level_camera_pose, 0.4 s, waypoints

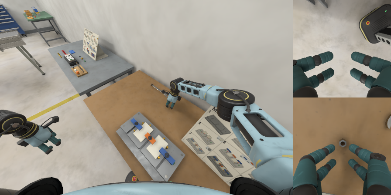R 189 627 451, 0 100 0, 49 0 87, 27, tips 19 -22 131, 19 22 131, -19 22 131, -19 -21 131. L -449 508 142, -1 100 0, 82 1 -58, 29, tips 19 23 109, 19 -23 109, -19 -23 109, -19 23 109. Base. Head 0 50. Camera 669, 0 76 64, 100 0 0
R547657363500600500549500587027t500500500i500500500m500500500r500500500 L388627285499600500582501442029t500500500i500500500m500500500r500500500 B500500500 E500500

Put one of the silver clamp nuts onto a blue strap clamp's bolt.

R547664363500600500549500587027 L388627286499600500582501442030t500501500i500499500r500500499
